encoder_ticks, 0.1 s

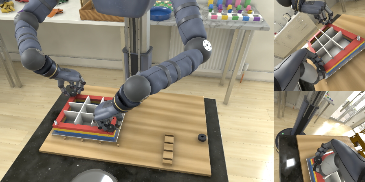R joints 53 21 -67 78 92 -95 -98, 443 -59 76, 1 1 -100, -86 52 0, 27, tips 18 24 124, 24 63 125, 7 69 126, -10 43 56, -22 42 51. L joints 42 31 -40 75 79 -78 -64, 556 169 76, 0 1 -100, -9 100 1, 18, tips 19 -28 124, 23 -59 125, 6 -62 125, -10 -41 57, -21 -41 52. Torso joints 874. Base. Camera 994 453 635, -72 -30 -62, -37 93 -2
2653,2289,1290,2933,3091,965,933,27,18,24,124,24,63,125,7,69,126,-10,43,56,-22,42,51,2522,2400,1591,2900,2946,1164,1325,18,19,-28,124,23,-59,125,6,-62,125,-10,-41,57,-21,-41,52,874,0,0,2048

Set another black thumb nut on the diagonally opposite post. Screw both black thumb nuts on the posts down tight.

2691,2233,1246,2866,3084,871,766,28,18,23,124,24,67,126,7,69,126,-10,43,57,-22,42,51,2638,2312,1521,2693,3004,989,973,3,14,-45,119,22,-54,122,6,-56,123,-10,-41,57,-21,-41,52,874,0,0,2048
